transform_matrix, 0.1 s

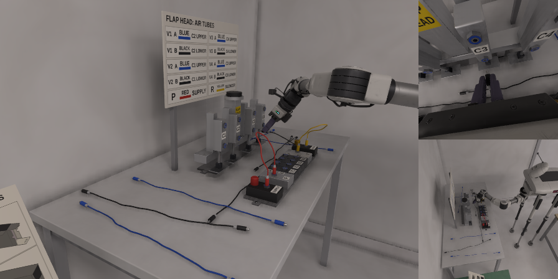R 886 -130 994, 58 1 -81, 2 -100 0, 11. Base. Camera 454 1015 1300, 51 -81 -28, -85 -53 1
matrix: 0.814 0.024 0.580 0.886 0.021 -1.000 0.011 -0.130 0.580 0.003 -0.815 0.994; gripper: 0.011
base: 0.000 0.000 0.000

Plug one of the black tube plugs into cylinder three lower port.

matrix: 0.812 0.019 0.583 0.888 0.016 -1.000 0.010 -0.130 0.583 0.001 -0.813 0.994; gripper: 0.000
